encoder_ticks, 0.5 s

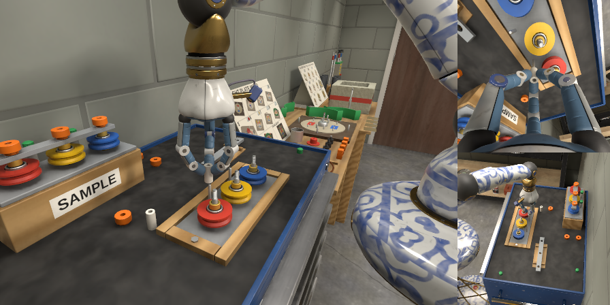R joints 14 38 63 96 -36 69 -62, 465 233 89, 0 0 -100, -50 87 0, 10, tips 0 -12 146, 12 6 147, -12 7 147. Torso joints 574. Base. Camera 234 569 295, 45 -79 -41, -87 -50 1
2203,2476,2760,3141,1643,2829,1340,10,0,-12,146,12,6,147,-12,7,147,574,0,0,2048

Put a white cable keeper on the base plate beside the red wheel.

2202,2481,2755,3148,1638,2819,1343,0,0,-8,144,6,3,144,-7,3,144,574,0,0,2048
